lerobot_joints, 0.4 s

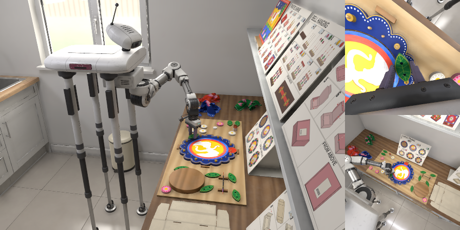R joints -69 107 103 136 -94 -69 70, 572 19 56, 0 -1 -100, -72 70 0, 39. Torso joints 647. Base. Camera 785 -1657 1005, -18 88 -43, 98 19 -2
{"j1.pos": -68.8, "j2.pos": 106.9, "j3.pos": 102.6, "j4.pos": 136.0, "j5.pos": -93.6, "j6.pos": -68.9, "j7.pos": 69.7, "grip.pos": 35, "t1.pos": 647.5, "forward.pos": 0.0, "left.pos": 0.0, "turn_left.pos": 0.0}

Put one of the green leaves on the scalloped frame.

{"j1.pos": -68.3, "j2.pos": 105.9, "j3.pos": 104.4, "j4.pos": 135.8, "j5.pos": -91.6, "j6.pos": -68.3, "j7.pos": 69.2, "grip.pos": 30, "t1.pos": 647.5, "forward.pos": -0.1, "left.pos": 0.0, "turn_left.pos": 0.0}
